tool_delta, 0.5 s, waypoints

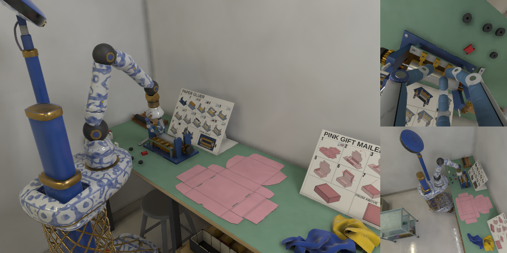R -219 757 1570, 1 100 7, -66 -5 75, 18, tips 0 -28 147, 10 6 147, -10 5 147. Base. Camera 915, -2 43 90, 100 6 0

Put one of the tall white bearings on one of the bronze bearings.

R587652552503505497501t500500500i500500500m500500500 B500500500
